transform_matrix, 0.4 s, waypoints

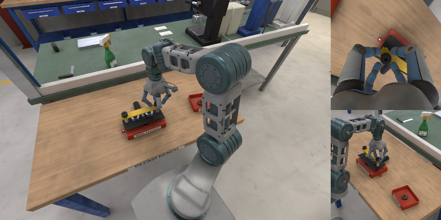R 476 -84 140, 0 0 -100, 24 97 0, 43, tips 0 -31 158, 31 0 158, 0 32 157, -32 0 158. Base. Camera 8 126 688, 56 -31 -76, -48 -88 0
matrix: -0.970 0.242 0.003 0.476 0.242 0.970 0.003 -0.084 -0.002 0.004 -1.000 0.140; gripper: 0.043; thumb: 0.000 -0.031 0.158; index: 0.031 0.000 0.158; middle: 0.000 0.032 0.157; ring: -0.032 0.000 0.158
base: 0.000 0.000 0.000

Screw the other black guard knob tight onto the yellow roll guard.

matrix: -0.802 -0.598 -0.001 0.477 -0.598 0.802 0.001 -0.084 0.001 0.001 -1.000 0.141; gripper: 0.038; thumb: 0.000 -0.026 0.158; index: 0.026 0.000 0.158; middle: 0.000 0.028 0.157; ring: -0.027 0.000 0.158
